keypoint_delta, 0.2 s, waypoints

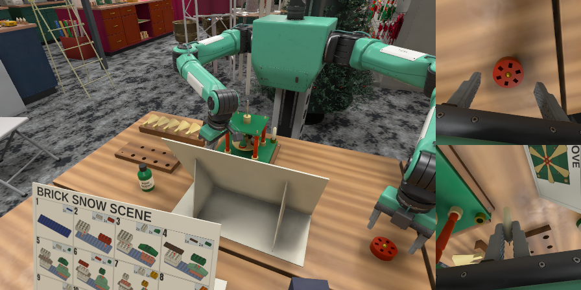R -39 499 686, -23 95 19, -63 0 -77, 12. L 416 540 363, 0 100 0, 65 0 -76, 82. Base. Camera 606, -2 57 82, 100 3 0

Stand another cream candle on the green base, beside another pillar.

R561505489507500496516500521 L500500500 B500500500
